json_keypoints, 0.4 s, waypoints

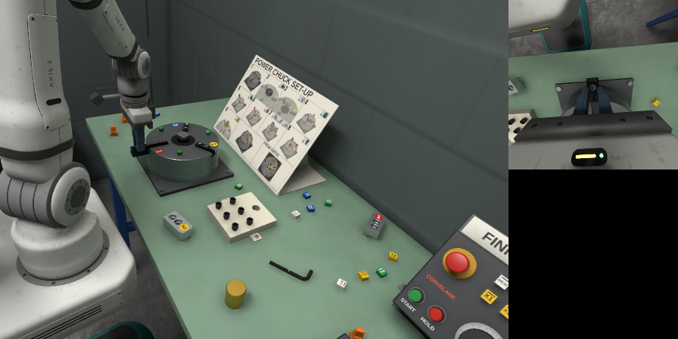R 308 219 965, 0 0 -100, 8 100 0, 16. Base. Camera 29 -556 1474, 55 60 -58, 79 -61 12
{"arm": {"points": [307.8, 218.6, 1085.3, 306.7, 201.1, 965.3, 309.5, 236.8, 965.4]}, "base": [0.0, 0.0, 0.000]}

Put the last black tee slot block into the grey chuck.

{"arm": {"points": [314.7, 218.0, 1085.3, 314.4, 208.5, 965.3, 316.1, 228.4, 965.4]}, "base": [-0.4, 0.0, 0.000]}
